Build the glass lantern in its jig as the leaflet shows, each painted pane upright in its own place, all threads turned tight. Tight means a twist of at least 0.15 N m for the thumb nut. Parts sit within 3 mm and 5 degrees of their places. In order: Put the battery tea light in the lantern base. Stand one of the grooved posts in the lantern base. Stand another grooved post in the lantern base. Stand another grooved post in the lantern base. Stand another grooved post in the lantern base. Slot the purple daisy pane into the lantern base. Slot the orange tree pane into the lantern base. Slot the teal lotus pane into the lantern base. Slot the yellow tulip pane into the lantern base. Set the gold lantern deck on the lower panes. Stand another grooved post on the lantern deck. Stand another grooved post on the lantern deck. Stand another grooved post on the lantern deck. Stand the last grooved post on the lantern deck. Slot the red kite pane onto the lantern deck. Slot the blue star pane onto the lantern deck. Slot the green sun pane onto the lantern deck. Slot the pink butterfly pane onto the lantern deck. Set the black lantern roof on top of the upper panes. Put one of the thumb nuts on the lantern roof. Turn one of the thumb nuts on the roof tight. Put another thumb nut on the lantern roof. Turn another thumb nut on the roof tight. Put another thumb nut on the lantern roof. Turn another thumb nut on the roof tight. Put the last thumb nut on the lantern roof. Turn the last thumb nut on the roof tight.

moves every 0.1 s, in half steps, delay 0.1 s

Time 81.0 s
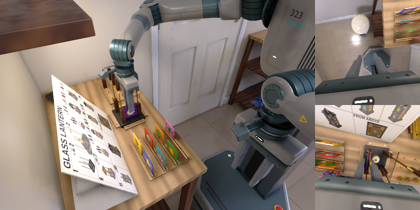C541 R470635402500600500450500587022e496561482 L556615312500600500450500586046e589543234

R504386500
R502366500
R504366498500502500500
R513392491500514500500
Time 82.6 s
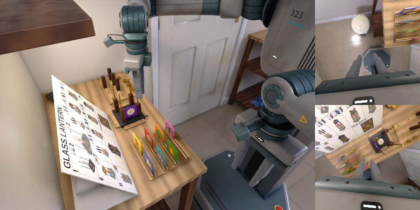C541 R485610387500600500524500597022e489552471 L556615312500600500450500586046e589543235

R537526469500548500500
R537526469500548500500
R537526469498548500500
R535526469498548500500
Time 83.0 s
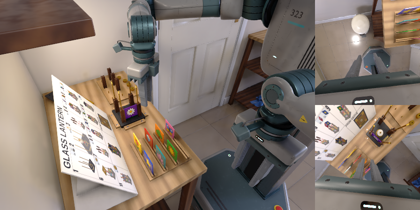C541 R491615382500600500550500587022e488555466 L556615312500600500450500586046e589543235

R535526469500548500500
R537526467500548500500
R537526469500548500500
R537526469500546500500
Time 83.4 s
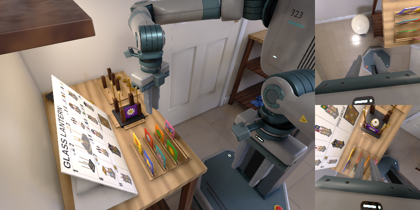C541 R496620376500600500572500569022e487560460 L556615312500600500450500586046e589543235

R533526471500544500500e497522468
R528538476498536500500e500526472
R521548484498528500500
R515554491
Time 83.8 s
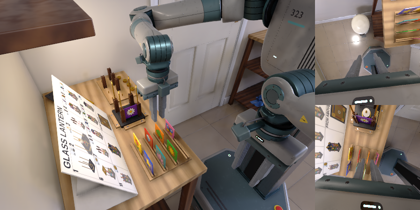C541 R501626372500600500586500551022e487564455 L556615312500600500450500586046e589543235

R506550495500508500500 L502498502
R502534498
R502516500
hold
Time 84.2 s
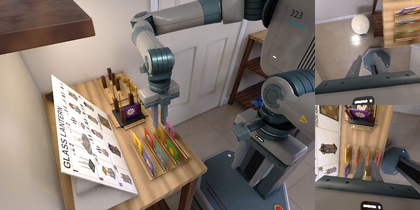C541 R502633371500600500588500548022e488568455 L556615312500600500450500586046e589543235

hold
hold
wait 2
R502516502
R502532502
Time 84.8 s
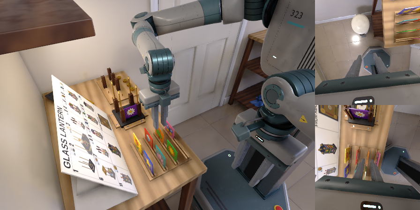C541 R502633371500600500588500548022e488569455 L556615312500600500450500586046e589543235

R502544504
R502542502
R502528502
hold
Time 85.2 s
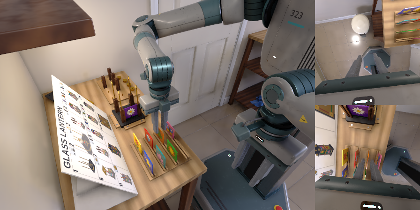C541 R502640372500600500587500548022e489572455 L556615312500600500450500586046e589543235

hold
R502500500
R502500500500500500478
hold
R502498500
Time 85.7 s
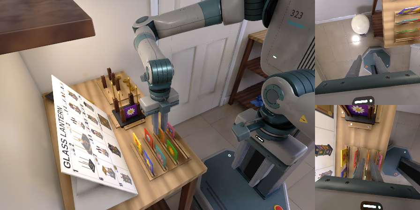C541 R502641372500600500588500548016e489573455 L556615312500600500450500586046e589543235

hold
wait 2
R502476500
R502450500
R500416502e486454499
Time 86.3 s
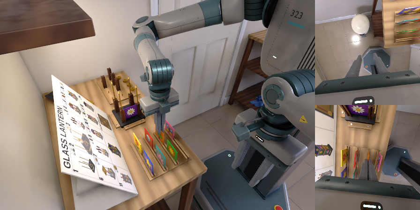C541 R502639372500600500587500548002e489571455 L556615312500600500450500586046e589543235

R498392504e482436499
R487378513
R474376524
R457384537
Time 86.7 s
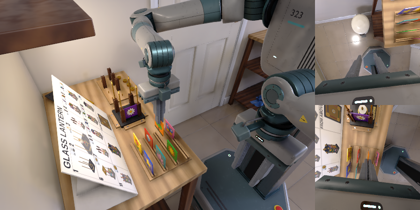C541 R500622373500600500588500548002e486560457 L556615312500600500450500586046e589543235

R442392549
R431400557502498500500
R427406560
R420416566502498502500e511436555
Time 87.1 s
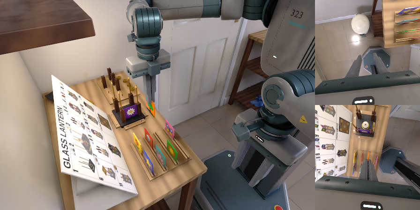C541 R490604381500600500587500549002e487550465 L556615312500600500450500586046e589543235

R414430571e515434557 Le500502500
R405452576502500502500e517450556
R399472580502500502500e518472550
R397488582502498502500
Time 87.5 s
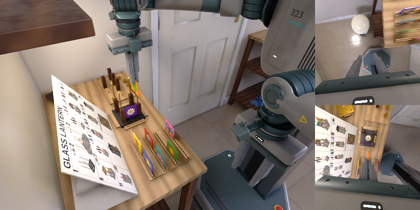C541 R475593392500600501587500549002e490541475 L557615312500600500450500586046e589543235

R401504578
R427542560
R457582537
R483608517
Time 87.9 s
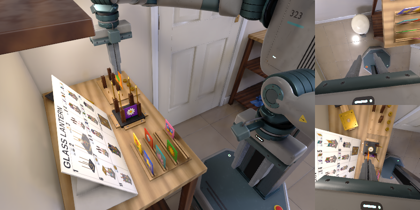C541 R461594404500600501587499550002e492542480 L556615312500600500450500586046e589543235

R494608505502500502500
R500588500502500502500
R502564498
R504544498
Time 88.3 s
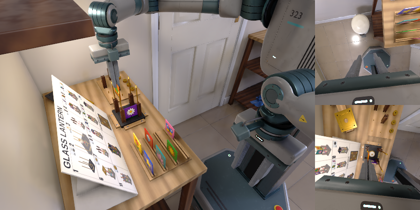C541 R458614406499600502587499550002e494551482 L556615312500600500450500586046e589543235

R504530500
R504518500
hold
hold
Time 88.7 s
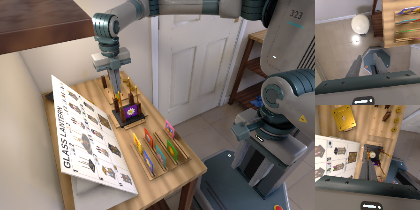C541 R458619406499600502587500550002e494553482 L556615312500600500450500586046e589543235

hold
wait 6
R500498498
R496498496e495496490
R493500493e495496490
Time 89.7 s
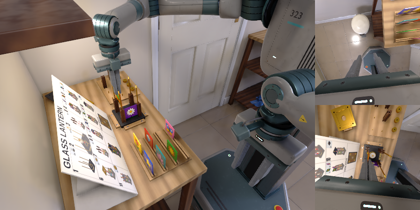C541 R458619406499600502587500550002e494553481 L556615312500600500450500586046e589543235

R495502494500500502500
R498504496
R500504498
R502504498
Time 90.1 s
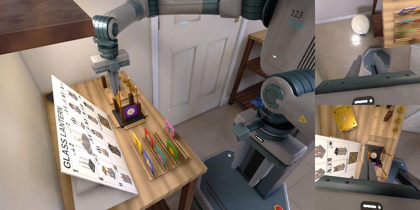C541 R457620405498600502587500550002e493552481 L556615312500600500450500586046e589543235

hold
R504502498
R504502496
R504504496
R502498500
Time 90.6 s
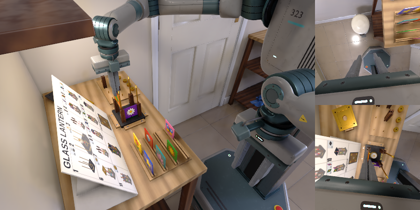C541 R457620405498600502587501550002e493552481 L556615312500600500450500586046e589543235

R504498498
hold
hold
hold
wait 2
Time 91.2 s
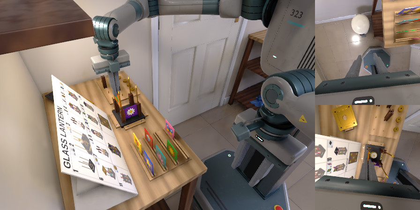C541 R457620404498600502587500550002e493552481 L556615312500600500450500586046e589543235

R508494503498498498500
R511492507
R511492507
R508494505500500500500
hold
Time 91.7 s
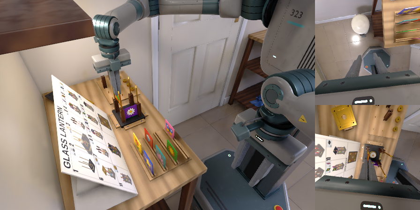C541 R459619405499600502586500551002e494552482 L556615312500600500450500586046e589543235

hold
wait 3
R500496498
R496496496
R493498493
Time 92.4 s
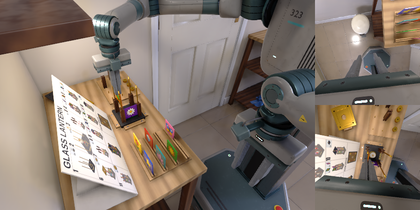C541 R458619405499600502586500551002e494552482 L556615312500600500450500586046e589543235

R494502496
R498504498
R502506500
R504504500
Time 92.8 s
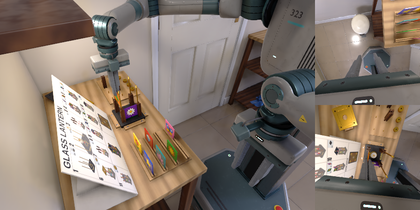C541 R457620405499600502586500551002e493553481 L556615312500600500450500586046e589543235

R504502498
hold
R504500496
hold
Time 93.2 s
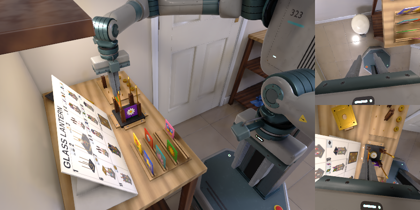C541 R457621405499600502586500551002e493553481 L556615312500600500450500586046e589543235

R502504498498500500500
R502506498
hold
hold
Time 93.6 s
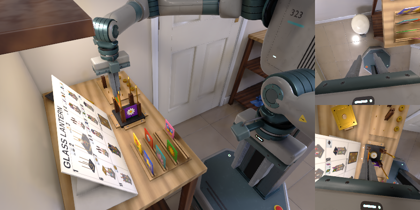C541 R457622405499600501586500551002e494553481 L556615312500600500450501586046e589543235

hold
R502512500498500498500
R502530502496500498500
R502552502
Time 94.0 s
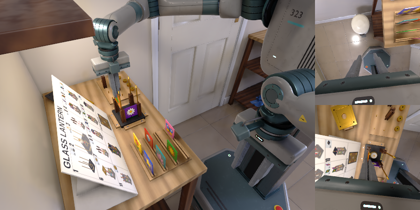C541 R457623405500600501586500551002e494554481 L556615312500600500450500586046e589543235

R502564500
R502564500
R502556500
R502540498
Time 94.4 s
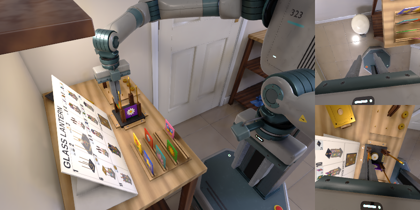C541 R457634405500600500586500551002e495559481 L556615312500600500450500586046e589543235

R504528500
hold
hold
hold
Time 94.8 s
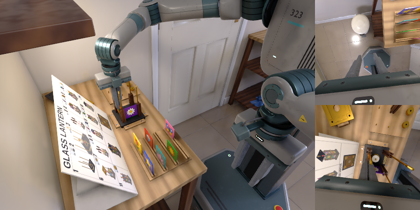C541 R457638405500600500586500551002e495561481 L556615312500600500450500586046e589543235

hold
R502502500500500500520
hold
hold
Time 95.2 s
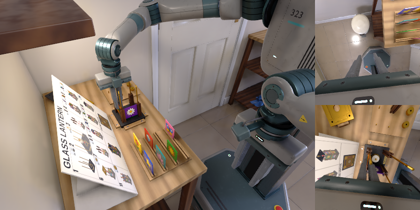C541 R457639405500600500586500551022e495561480 L556615312500600500450500586046e589543235

hold
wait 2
R502472500
R502444500e494472500
R502406498
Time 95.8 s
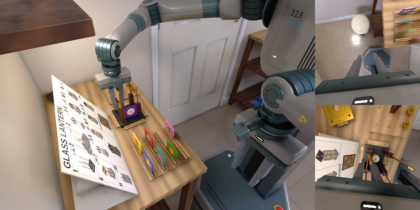C541 R457638405500600500586500551022e495561481 L556615312500600500450500586046e589543235

R502380498
R504362498
R504362498500496500500
R513394489500484500500
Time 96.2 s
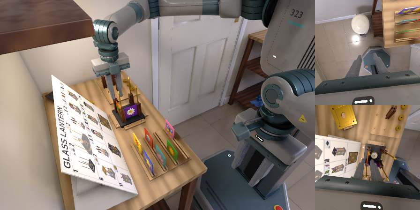C541 R457617405500600500586501551022e494551482 L556615312500600500450500586046e589543235

R520434480500468500500
R526470472502456498500
R527486468502452500500e488492475
R527494466500450500500e488492475
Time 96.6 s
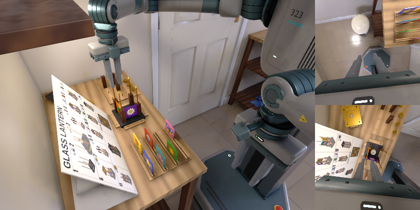C541 R459607402500600499578501563022e493548480 L556615312500600500450501586046e589543235

R527496468500450500500
R529498468500450500500
R529498466500450500500
R529498466500452500500
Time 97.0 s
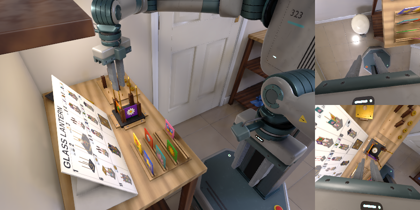C541 R464606396500600500553500585022e491547476 L556615312500600500450500586046e589543235

R527498468500452500500
R527498468500450500500
R529498466500450500500
R529500466500450500500
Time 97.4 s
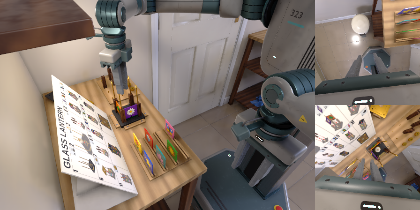C541 R468606390500600500527500596022e489548472 L556615312500600500450500586046e589543235

R529504468500450500500
R527508468500450500500
R527510468500452500500
R527510468500452500500
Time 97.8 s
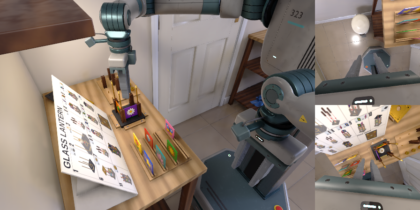C541 R472607386500600500502500600022e488548469 L556615312500600500450500586046e589543235

R529512466500450500500
R529512468500450500500e492504471
R529512468500450500500e492504471
R527512468500450500500e492504471
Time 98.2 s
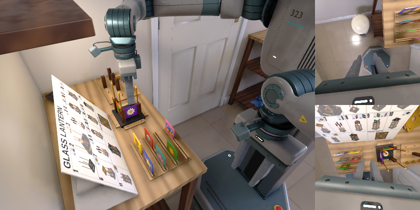C541 R476609380500600500473500596022e487550464 L556615312500600500450500586046e589543235

R527512468500450500500e493506469
R527512466500452500500
R529512466500452500500
R529514468500452500500
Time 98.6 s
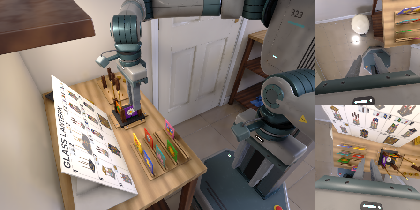C541 R481612374500600500444500583022e485550458 L556615312500600500450500586046e589543235

R529512468500450500500
R527512470500450500500
R527512468500450500500
R527512468498450500500
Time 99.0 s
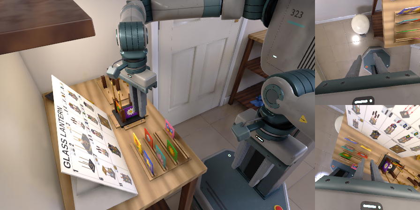C541 R485614369500600500425500566022e485552454 L556615312500600500450500586046e589543235

R529512468498450502500
R529512468498450502500
R527512468500452502500
R527512468500452500500
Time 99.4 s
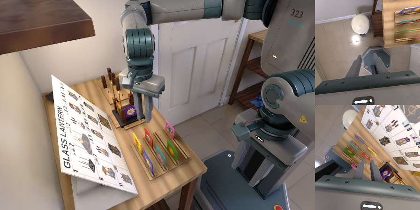C541 R490617363500600500407500538022e484554447 L556615312500600500450500586046e589543235

R527512468500452500500
R529512468500450500500e497502462
R529512468500450500500
R527512468500450500500
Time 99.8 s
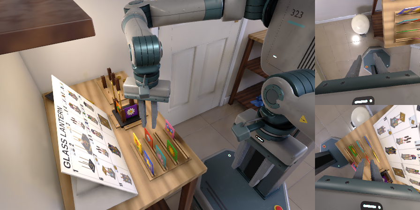C541 R494619357500600500401500510022e483554441 L556615312500600500450500586046e589543235

R527512468500450500500
R527512468500450500500
R527512468498450500500
R527512470498452500500
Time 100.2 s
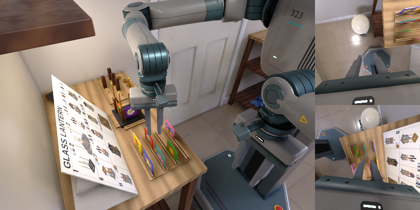C541 R498621352500600500402500481022e483555434 L556615312500600500450500586046e589543235

R524512472500456500500
R518508481500468502500
R511504489
hold
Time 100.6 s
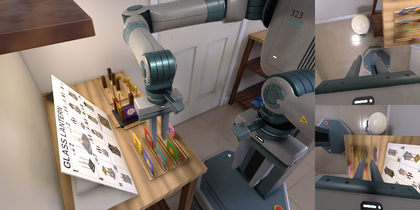C541 R501624347500600500409500459022e484556430 L556615312500600500450500586046e589543235

hold
hold
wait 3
R500498504
hold
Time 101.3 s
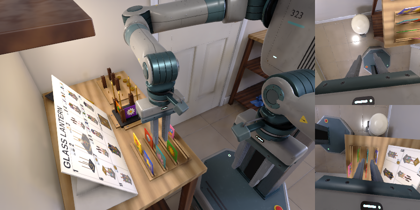C541 R502624347500600500410500457022e484556430 L556615312500600500450500586046e589543235

hold
R502498502
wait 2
R506516497500492500500
R509534493500486500500
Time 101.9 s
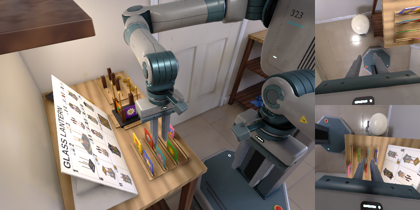C541 R502624347500600500410500457022e484556430 L557615312500600500450500586046e589543235

R509550493
R504550496500492500500
R504536498
hold
